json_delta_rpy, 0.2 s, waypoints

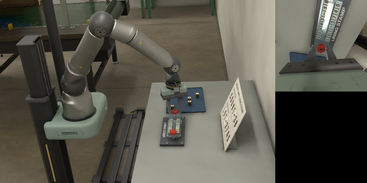R 495 -12 65, 0 0 -100, -95 -31 0, 37. Base. Camera 596 -1552 977, -15 87 -46, 99 12 -9

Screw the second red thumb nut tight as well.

{"arm": {"position": {"x": 0.0, "y": 0.0, "z": -1.0}, "rotation": {"roll": 0.0, "pitch": 0.0, "yaw": 25.0}}, "base": {"forward": 0.0, "left": 0.2, "turn_left": 0.0}}
